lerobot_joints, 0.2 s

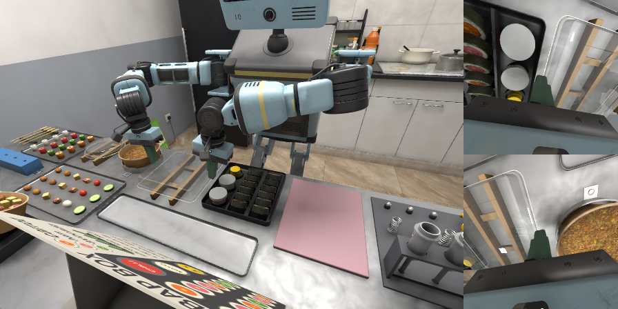R joints 128 67 -99 109 97 -81 41, 482 -336 852, 1 14 -99, 0 -99 -14, 0. L joints 133 -1 -104 82 -75 70 -100, 482 -105 853, -1 -14 -99, 0 -99 14, 0. Torso joints 334. Base. Camera 948 187 1273, -76 -36 -54, -40 92 -5
{"right_j1.pos": 128.1, "right_j2.pos": 67.2, "right_j3.pos": -98.7, "right_j4.pos": 109.4, "right_j5.pos": 96.9, "right_j6.pos": -80.7, "right_j7.pos": 41.3, "right_grip.pos": 0, "left_j1.pos": 132.6, "left_j2.pos": -1.2, "left_j3.pos": -104.2, "left_j4.pos": 81.9, "left_j5.pos": -75.4, "left_j6.pos": 69.8, "left_j7.pos": -100.1, "left_grip.pos": 0, "t1.pos": 333.7, "forward.pos": 0.0, "left.pos": 0.0, "turn_left.pos": 0.0}

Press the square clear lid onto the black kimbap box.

{"right_j1.pos": 127.6, "right_j2.pos": 66.8, "right_j3.pos": -98.8, "right_j4.pos": 109.6, "right_j5.pos": 96.5, "right_j6.pos": -80.1, "right_j7.pos": 41.8, "right_grip.pos": 3, "left_j1.pos": 132.1, "left_j2.pos": -1.9, "left_j3.pos": -104.4, "left_j4.pos": 81.2, "left_j5.pos": -75.7, "left_j6.pos": 69.6, "left_j7.pos": -100.1, "left_grip.pos": 3, "t1.pos": 333.8, "forward.pos": -0.1, "left.pos": 0.1, "turn_left.pos": 0.0}
